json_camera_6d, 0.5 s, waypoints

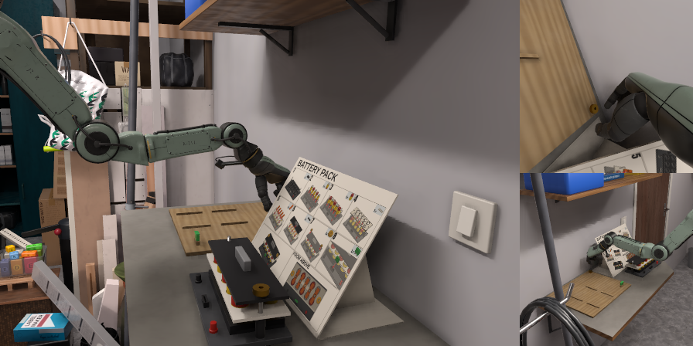R 58 109 1208, 25 96 -11, 72 -11 68, 23, tips 19 27 149, 20 85 150, 8 52 89, -13 48 79. Base. Camera 453, 2 -98 -20
{"arm": {"position": [0.058, 0.109, 1.208], "rotation": [-0.646, 0.251, 0.721, 0.721, -0.111, 0.684], "gripper": 0.023, "thumb": [0.019, 0.027, 0.149], "index": [0.020, 0.085, 0.150], "middle": [0.008, 0.052, 0.089], "ring": [-0.013, 0.048, 0.079]}, "base": [0.000, 0.000, 0.000]}

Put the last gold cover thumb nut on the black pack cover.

{"arm": {"position": [0.102, 0.147, 1.229], "rotation": [-0.680, 0.279, 0.678, 0.670, -0.137, 0.729], "gripper": 0.023, "thumb": [0.019, 0.027, 0.149], "index": [0.020, 0.085, 0.150], "middle": [0.008, 0.052, 0.089], "ring": [-0.013, 0.048, 0.079]}, "base": [0.000, 0.000, 0.000]}
